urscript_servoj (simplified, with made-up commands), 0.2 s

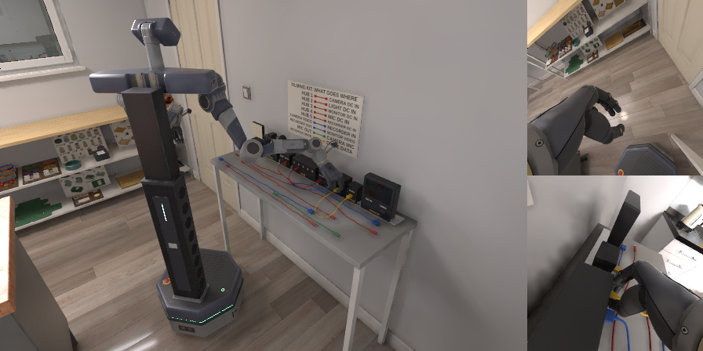R joints -65 -49 112 57 8 -66 89, 71 -789 60, 12 -17 -98, -74 -67 2, 13, tips 13 32 125, 23 59 126, 8 61 126, -10 43 56, -22 42 51. L joints -24 10 12 106 -26 -104 66, 426 188 109, -4 -22 -98, -46 -86 21, 23, tips 15 -28 124, 23 -66 125, 6 -66 125, -10 -40 66, -21 -39 60. Torso joints 722. Base. Camera -1173 -739 835, 84 21 -49, 21 -98 -5
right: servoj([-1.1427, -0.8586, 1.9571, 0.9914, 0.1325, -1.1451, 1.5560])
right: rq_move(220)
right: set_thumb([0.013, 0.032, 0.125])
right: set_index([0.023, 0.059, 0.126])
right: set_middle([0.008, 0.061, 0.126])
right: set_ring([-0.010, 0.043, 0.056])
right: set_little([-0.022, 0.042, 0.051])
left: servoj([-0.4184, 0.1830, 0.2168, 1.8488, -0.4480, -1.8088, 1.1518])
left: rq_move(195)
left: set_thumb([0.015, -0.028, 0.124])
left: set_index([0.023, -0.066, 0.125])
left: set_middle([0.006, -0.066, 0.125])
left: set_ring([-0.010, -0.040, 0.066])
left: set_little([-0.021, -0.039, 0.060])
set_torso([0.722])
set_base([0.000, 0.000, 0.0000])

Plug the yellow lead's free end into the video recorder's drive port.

right: servoj([-1.1384, -0.8568, 1.9569, 0.9944, 0.1316, -1.1474, 1.5559])
right: rq_move(209)
right: set_thumb([0.012, 0.030, 0.125])
right: set_index([0.022, 0.062, 0.126])
right: set_middle([0.008, 0.064, 0.126])
right: set_ring([-0.010, 0.044, 0.055])
right: set_little([-0.021, 0.042, 0.051])
left: servoj([-0.4180, 0.1815, 0.2172, 1.8504, -0.4475, -1.8086, 1.1515])
set_base([0.000, 0.000, -0.0010])
